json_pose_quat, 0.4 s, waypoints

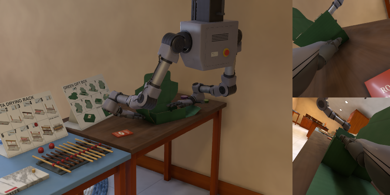R 365 -98 810, -10 57 -82, 13 82 56, 30, tips 58 103 74, 30 143 97, 5 154 102, -20 145 98, -44 122 86. L 380 277 802, 0 -26 -97, -2 97 -26, 29, tips 56 -104 74, 30 -143 97, 5 -153 102, -20 -145 97, -44 -122 86. Base. Camera -1662 1582 1707, 79 -55 -28, -57 -82 0
{"right": {"position": [0.365, -0.098, 0.810], "rotation": [0.066, -0.047, -0.952, -0.297], "gripper": 0.030, "thumb": [0.058, 0.103, 0.074], "index": [0.030, 0.143, 0.097], "middle": [0.005, 0.154, 0.102], "ring": [-0.020, 0.145, 0.098], "little": [-0.044, 0.122, 0.086]}, "left": {"position": [0.380, 0.277, 0.802], "rotation": [0.000, 0.008, -0.991, 0.130], "gripper": 0.029, "thumb": [0.056, -0.104, 0.074], "index": [0.030, -0.143, 0.097], "middle": [0.005, -0.153, 0.102], "ring": [-0.020, -0.145, 0.097], "little": [-0.044, -0.122, 0.086]}, "base": [0.000, 0.000, 0.000]}

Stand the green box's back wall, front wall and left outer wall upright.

{"right": {"position": [0.361, -0.098, 0.802], "rotation": [0.082, -0.054, -0.950, -0.297], "thumb": [0.055, 0.104, 0.074], "little": [-0.044, 0.121, 0.085]}, "left": {"position": [0.380, 0.241, 0.819], "rotation": [0.001, 0.008, -0.988, 0.155], "gripper": 0.030, "index": [0.031, -0.143, 0.097], "middle": [0.005, -0.154, 0.101], "little": [-0.044, -0.122, 0.085]}}
